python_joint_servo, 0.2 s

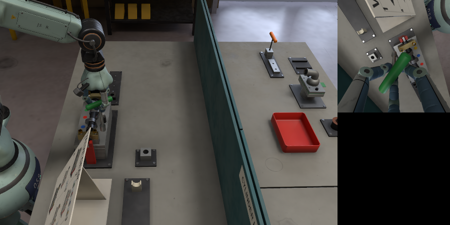R joints -10 -7 115 -5 66 -110, 340 46 263, 0 -5 -100, -53 85 -4, 4, tips 0 -12 147, 9 6 146, -5 4 146. Torso joints 285. Base. Camera 497 -758 977, 6 73 -68, 100 -6 3
arm.servo_j([-0.179, -0.122, 2.006, -0.079, 1.146, -1.919])
arm.gripper.move(0.004)
arm.move_thumb(0.000, -0.012, 0.147)
arm.move_index(0.009, 0.006, 0.146)
arm.move_middle(-0.005, 0.004, 0.146)
torso.move(0.285)
base.move(0.000, 0.000, 0.000)

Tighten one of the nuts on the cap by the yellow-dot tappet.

arm.servo_j([-0.192, -0.180, 2.055, -0.079, 1.153, -2.205])
arm.gripper.move(0.000)
arm.move_thumb(0.001, 0.002, 0.140)
arm.move_index(0.000, -0.006, 0.138)
arm.move_middle(0.002, -0.001, 0.141)
